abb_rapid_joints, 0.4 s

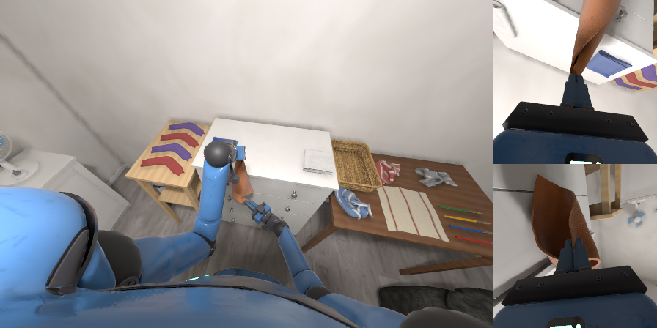R joints -22 1 64 111 -37 -122, 489 86 294, 54 83 -15, -84 55 0, 7. L joints -12 14 137 -5 -108 20, 538 138 617, 68 -6 -73, -12 97 -19, 2. Torso joints 761. Base. Head 11 52. Camera 104 15 1117, 61 12 -78, 20 -98 0
T_ROB_R: MoveAbsJ [-22.2,0.7,63.5,111.2,-37.2,-121.9], vmax, fine, tool0;
T_ROB_R: g_MoveTo 6.6;
T_ROB_L: MoveAbsJ [-11.9,14.5,136.5,-5.1,-107.9,19.8], vmax, fine, tool0;
T_ROB_L: g_MoveTo 2.5;
Set_torso [760.9];
Set_base [0.0,0.0,0.0];
Set_head [11.5,51.6];

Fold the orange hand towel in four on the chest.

T_ROB_R: MoveAbsJ [-23.3,-0.9,66.1,107.8,-33.3,-118.1], vmax, fine, tool0;
T_ROB_R: g_MoveTo 0.0;
T_ROB_L: MoveAbsJ [-12.1,14.7,135.1,-6.0,-109.1,34.9], vmax, fine, tool0;
T_ROB_L: g_MoveTo 0.0;
Set_base [-0.1,0.0,0.0];
